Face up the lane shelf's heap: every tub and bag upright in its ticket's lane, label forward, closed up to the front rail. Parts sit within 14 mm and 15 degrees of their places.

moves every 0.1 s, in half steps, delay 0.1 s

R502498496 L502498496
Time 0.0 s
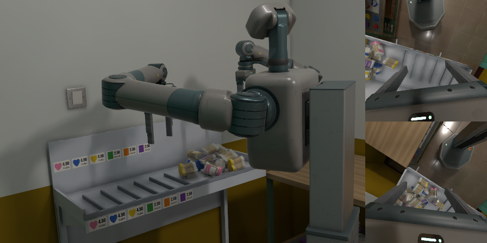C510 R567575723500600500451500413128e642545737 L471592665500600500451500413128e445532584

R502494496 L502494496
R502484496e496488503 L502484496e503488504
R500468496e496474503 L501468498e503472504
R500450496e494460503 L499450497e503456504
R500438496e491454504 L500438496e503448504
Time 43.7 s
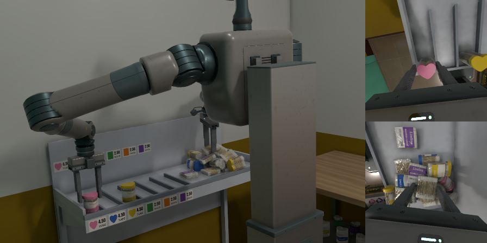C510 R526629761501599512466489593072e600519752 L402639632499600500582501557067e396540553

R503498499500500500497 L503498499
R501498498500500500497
R501498498500500500497
R501498498500500500497
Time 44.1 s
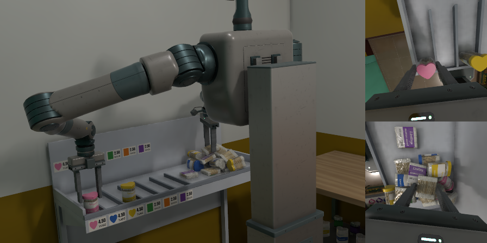C510 R526629761501599511466489593066e599519752 L402639632499600499582501557067e396540553

R503498499500500500497
hold
R503498499499500502497
L503496499
R501496498 L503488499
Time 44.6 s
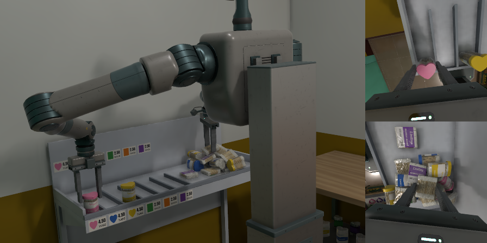C510 R526629761501599511466490594066e600519752 L402639632499600499582501557067e396540553

R504490497 L503474499
R504474497 L503450499
R502458496 L506432506504502497500e495470493
R492442489495500504500 L523422524510510490500e494468494
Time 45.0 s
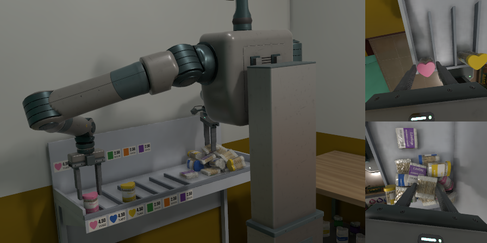C510 R526626761500599511466490594065e601517752 L402633632499600500583501557067e395538552

R482434479487498511500 L544426549519518481500
R458442459473496524500 L572444580532532470500
R437454441458494536500e536508497 L593462605543540459500
R417468423444494549500 L607476622552546455500
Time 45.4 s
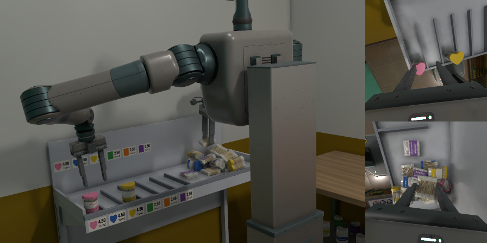C510 R520617755490600499465497594065e605515752 L411623643514598513588482543067e395535552

R404472416437492557500 L614480630557548454500e501538539
R397472412433492561500 L616478634563548455500
R397472412432492563500 L615478633569546458500
R399470413432494563500 L615476631572542459500
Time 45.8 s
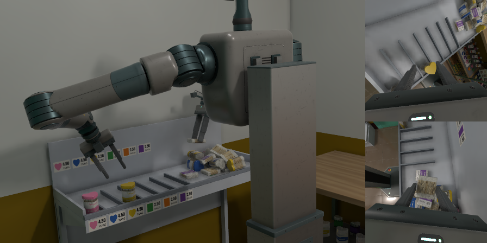C510 R505613741463586464458519589065e609526750 L429620664544583535587451508067e395542558

R403470418434494562500 L612476629576536461500
R418470428444496554500 L612474629579532463500
R437476445456498544500 L610472628582528467520
R462482466471500528500 L609472625583524468500
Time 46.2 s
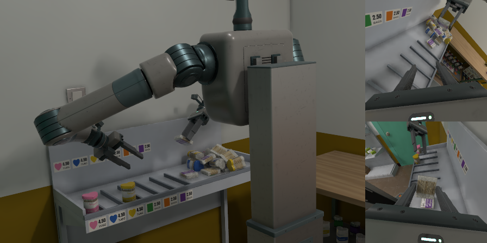C510 R491609729443555439448533579065e608545747 L447616685567553552573440468078e401559567

R481490481485500515500 L606470624584518471500
L603470620586514472500
L599470615583508472500
L586474597571504477500
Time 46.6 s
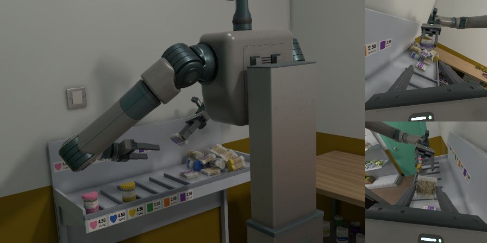C510 R488608727440547436446535576065e607549745 L463612704578514560559452435087e417584580

L566478575558502481500
L541484545537500491500
hold
hold
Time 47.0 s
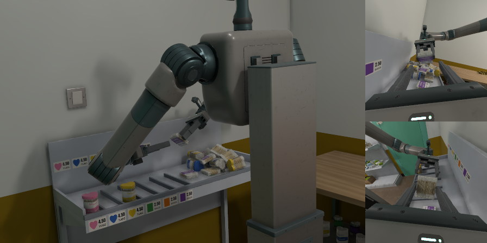C510 R488608727440547436446535576065e607549745 L472609715579493560555466424087e430596591

hold
hold
hold
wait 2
L499500497
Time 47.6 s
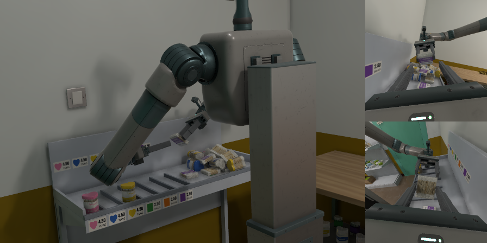C510 R488608727440547436446535576065e607549745 L472609715579492561555466424087e430596591

hold
hold
hold
L502490501493504508500
L505482507488508518500
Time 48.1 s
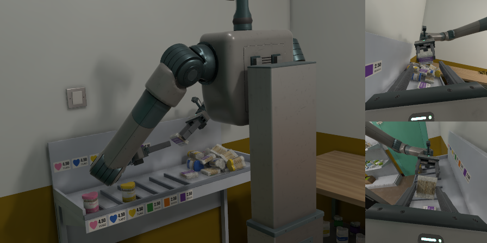C510 R488608727440547436446535576065e607549745 L472610715579493560555466424087e430596591

L506468515477516533500
L509458521468522546500
L505450523462526557500
L505448523459528562500
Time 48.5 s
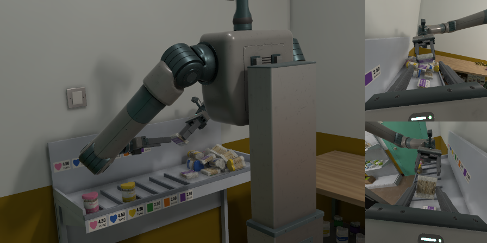C510 R488608727440547436446535576065e607549745 L473604718584519551554466423087e417581599

L502446522458526564500
L501446519459526562500
L499452515464522553500
L500464513471518541500
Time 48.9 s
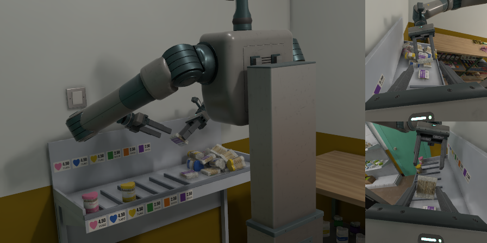C510 R488608727440547436446535576065e607549745 L473596722578555531554467423087e408557616

L509488509481510526500
L525510509491506513492e514472549
L538530509497502505500e520502534
L546540511
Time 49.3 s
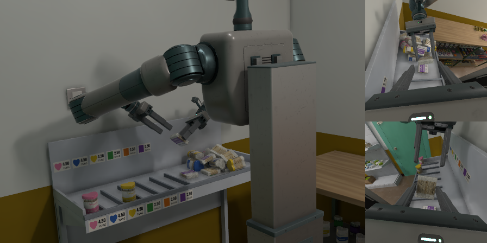C510 R488608727440547436445535576065e607549745 L476596724572566522554467423079e409549625

L546540511
L544538510
L537532507
L529526505
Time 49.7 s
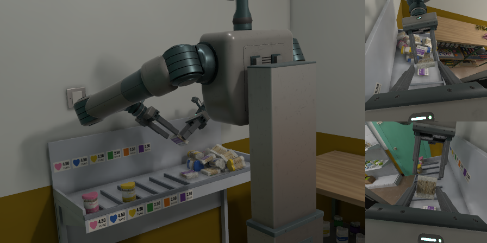C510 R488608727440547436446535576065e607549745 L483602726572566522554467423079e413553628

L520514502
L510506499500500500485
L504500497
hold
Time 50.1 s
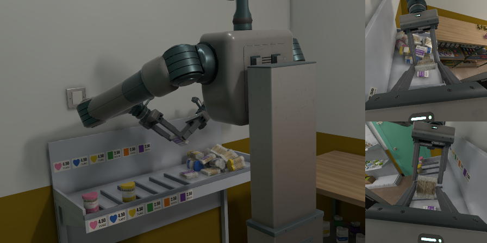C510 R488608727440547436445535576066e607549745 L485605727572566522554467423066e414554629

hold
R501498498500500500516
hold
hold
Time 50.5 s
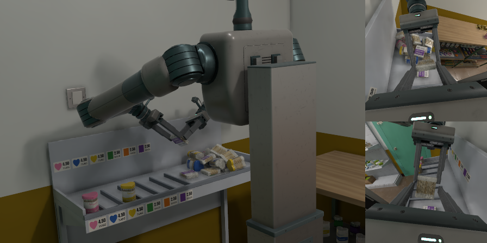C510 R489608727440547435445535576081e607549745 L486605727572566522554467423066e414554629

hold
R503498499
R513488509
R527478526502500501500
R545466547507496504500
R558464561515492506500 L500498496499498502500
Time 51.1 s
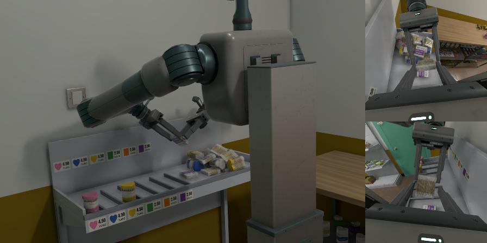C510 R491606730440547436445534576081e609548745 L485605727572566522554467423066e414554630

R556476560531482510500 L502502488493492505500
R548496554547472514497e509466509 L501504478482484508500
R535514544561462517500 L503510461467470514500
R525526541569454519497 L501514448455458519500
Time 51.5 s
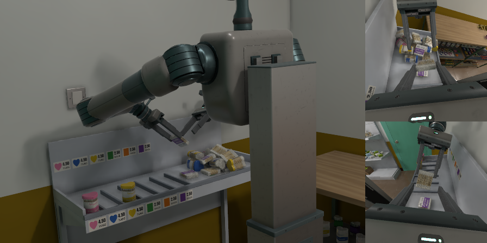C510 R499603740443554439436517575079e613543746 L486605725569569521559464428066e413552629

R523532537572450519500 L502516437450448525500
R521534537573446517500 L503516431446442528500
R524534536572442514500 L504518429448438529500
R523532537568440512500 L504518429450434530500
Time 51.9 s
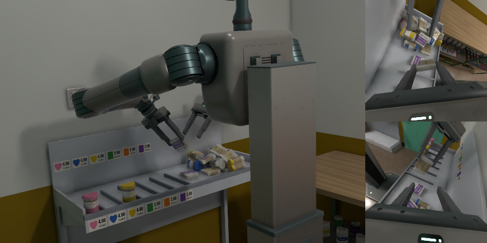C510 R503608746452571449418483554076e612539748 L486608716553583518580458458066e409541630

R523532537566436509500 L504518429455432532500
R523532537562434507497 L502516428460430533500
R523530537562432504497 L502516428463428535500
R525530538558430502500e470482509 L502514428467428535500
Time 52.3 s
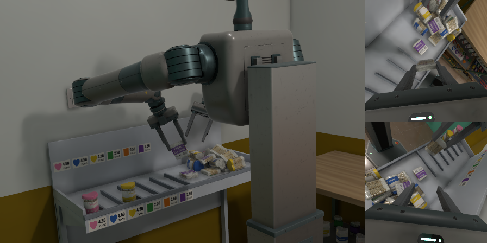C510 R507614753463585462407465513073e610537748 L487611705532594511595468501066e410534634

R523530537556428498500 L501512430471426537500
R523528537550428495500 L503512431476428535500
R520524531542438493500 L500510441480438532500
R515516526532452495500 L501506453487450525500
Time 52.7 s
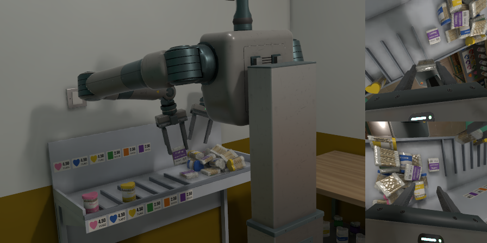C510 R511619759475594477411469466073e606534749 L488614694510599505590489543066e415531642

R508508514521470495500 L499504468491470516500
L499500481495484509500
R501500498
L500498496
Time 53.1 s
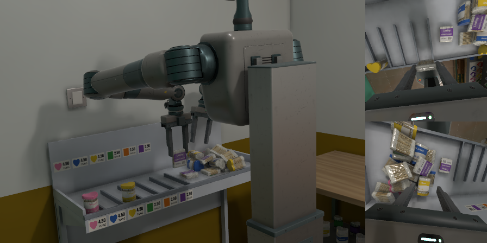C510 R512621762481597484418476447073e605534750 L488615689500600500581500558066e417531645

hold
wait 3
R498496495 L500498496
hold
hold
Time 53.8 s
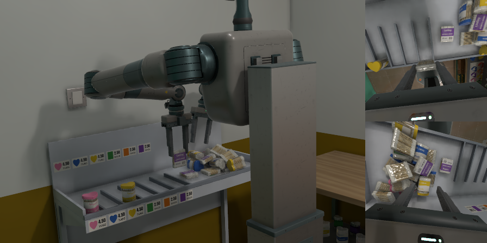C510 R512621762481597485418476448073e605534750 L488615689500600500581500558066e417531645

L500498496
hold
hold
R499514497 L501518494502500501500e499510497
R499532497501500498500 L500542491505500503500e502524496
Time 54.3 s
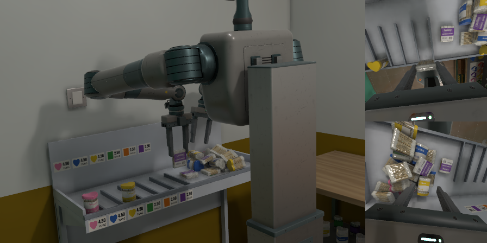C510 R512621762481597485418476448073e605534750 L488615689500600500581500558066e417531645

R497558494 L501574489e510542499
R493572492502500496500 L503594490
R490574490 L502598492
R488566489 L504590493502500501500
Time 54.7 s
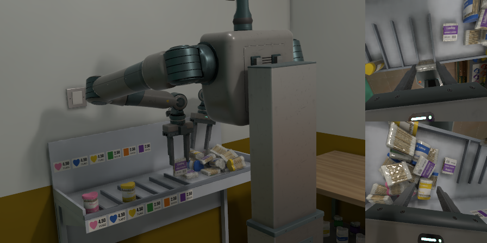C510 R511632762482597485418477447073e601539749 L488628688498600502581500558066e419539644

R492552489 L503570490
R494536490500500500497 L506548489
R497520494 L507530488
R497506496500500500497 L507516488
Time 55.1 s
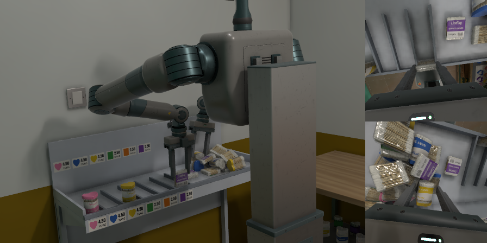C510 R510639760483597485418477447070e599543748 L489638687498600502581500558066e421546643

R499500497
R499498497502500501497 L501502494500500500506
L500502496
R499498497500500500497
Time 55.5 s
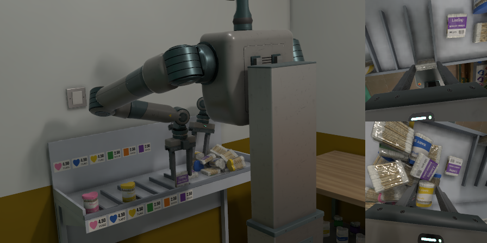C510 R510639760483597485418477447064e599543748 L489639686498600502581500558072e421547643

hold
R499498497500502500497
hold
R500498496502500501497
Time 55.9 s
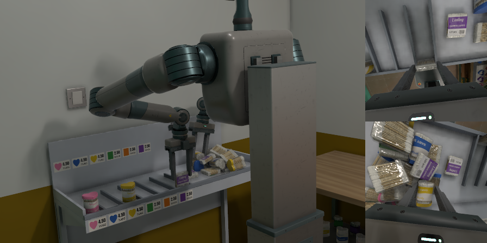C510 R510640761482597485418477448058e599543748 L489639686498600502581500558072e421547643

hold
R502496496500500500497
hold
L499496497
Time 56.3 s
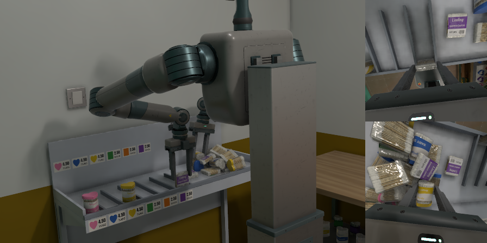C510 R510639760482597485418477448056e599543748 L489639686498600502581500558072e421547643

R499494497500500500497 L499488497
R501488498 L499474497
R501476498 L499452497e491468504
R501464498 L500432500504502497500e485452503
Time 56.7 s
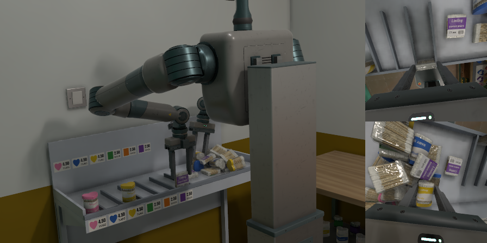C510 R510638760482597485418477448056e599543748 L489636686498600502581500558072e420545643

R501446498502496501500 L496420507507512492500e472448489
R499434493505492503500 L490418518511524483500e457446470
R491432479511478508500 L480430532517542473500
R481440464518464517500 L474442543524556465500
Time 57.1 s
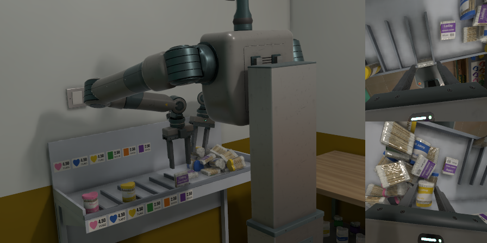C510 R510630760481597487420477444056e602538749 L488624689506600507587492549072e415536640

R472452451526448523500 L470452552531564460500
R466462441531440526500e522486501 L468454555538566459500
R465466435536436526500 L468456555542566461500
R464468433539434525500 L468456555547564464500
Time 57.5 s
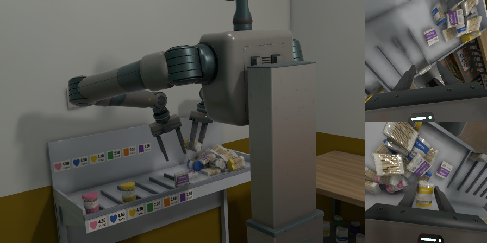C510 R505623752471596495444479420056e607535749 L483617697532593518593466512072e405535625

R464470433539434524500 L469456554550560466500
R463470434542436523500 L470456554554558468509
R463470434544438519500 L469456554558554468500e494570440
R466470433547438519500 L469454554562552470500e504582450
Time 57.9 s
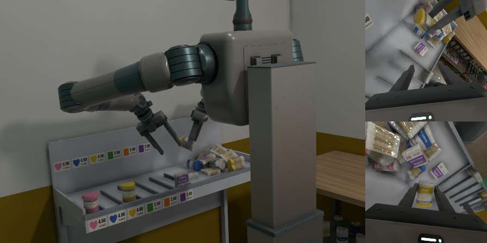C510 R499618742460591504479495402056e608535749 L478610706555579528583452471081e401540614

R466468433548438517500 L465454552565548472500
R465468435550440516500 L465452552569546474500
R468470442545448513500 L471456546563538475500
R475476450540458510500 L475462537554532479500
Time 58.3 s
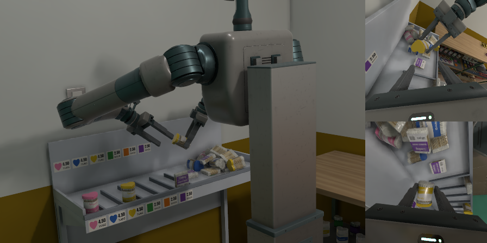C510 R494614732449585513511522403056e607536749 L473603715574557535563458435081e404554609

R482482465526472507500 L485474524537520486500
R491490479514484503500
L499494502510504499500
R500496496502498501500 L503496499
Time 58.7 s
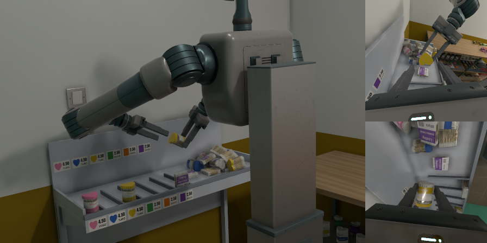C510 R491612728445582516522533408056e605537749 L470600718580547537555465424081e406560609

hold
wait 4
R503500499 L503498499
hold
R502500501
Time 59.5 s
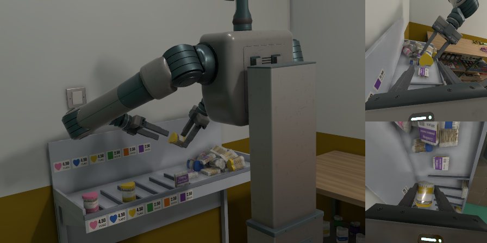C510 R491612728445582516522533408056e605537749 L471600718580547537555466424081e406560609

hold
hold
hold
L517506507504502502500
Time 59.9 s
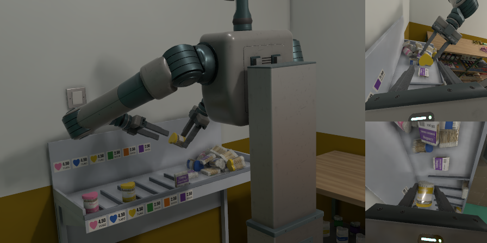C510 R491612728445582516522533408056e605537749 L471600718580547537555466424081e406560609

L532514513506506506492
L548524521508508507500
L553528524508508507500
L554528522506504506500
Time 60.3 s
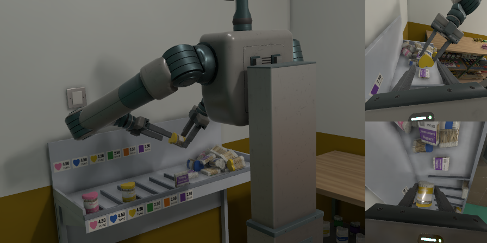C510 R491612728445582516522533408056e605537749 L476603721580548536553470421073e409562613

L550526521
R502496496 L542522516
L534518509
L522510505
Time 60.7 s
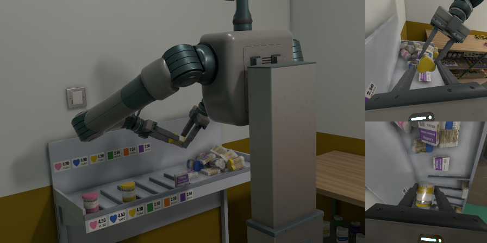C510 R491612728445582516522533408056e605537749 L484607725580549536553472420073e413564617

L512504502500500500486
hold
hold
L499498497
R499498497500500500516
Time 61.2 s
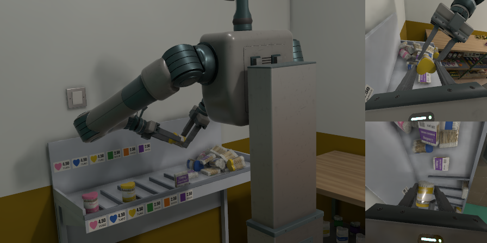C510 R492612728445582516522533408056e605537749 L485608725580549536553472420061e413565618

hold
hold
hold
R504496497
R513482493
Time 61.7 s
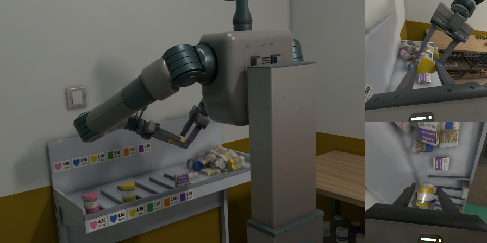C510 R491612728445582516522533408072e605537749 L485608725580549536553472420061e413565618

R526462489
R542438486498504499500
R552424487492512498500 L500498496502502501500
R550430495483530493500 L490500485506506510500
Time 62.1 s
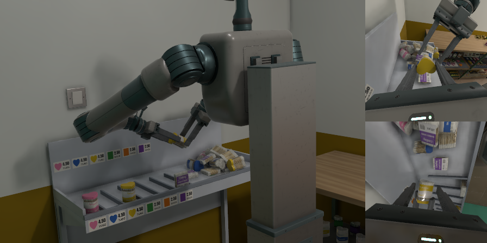C510 R496606727445582516521533408072e610532749 L485608725580549536553472420061e413565618

R541446504473546490513e504460505 L475502471512514520500
R530466512466560488500e490470506 L450506450520524538500
R521478516459568487500 L431510431527534551500
R517482518458574486500 L417512418531544560500
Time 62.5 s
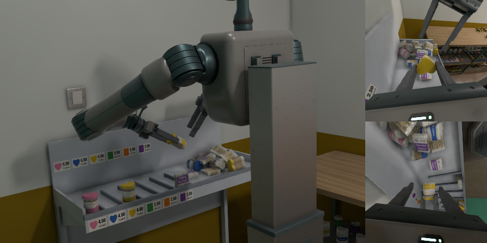C510 R502598728453587517499518402085e611527750 L481609721576556533549484414061e409560615

R517486518458576486500 L412512411532550563500
R517490518460576485500 L410510410531556565500
R516498520466578484500 L408510409527560563500
R518506521468580483500 L408508409523562563500e465438465
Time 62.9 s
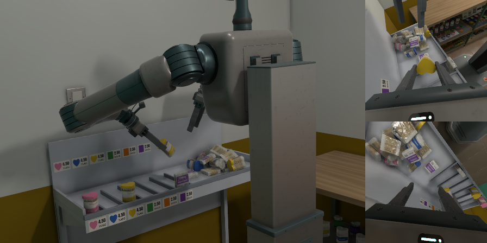C510 R505596732466593513458497409085e607526751 L466611707561575526524514404061e402551607

R518512521474582481500e459500505 L406510408518564560500e470440468
R518514521477582480500 L406508408514568558500e473442470
R516514520477582480500 L406506408511570556500
R518516521479582480500 L406506408507572554500
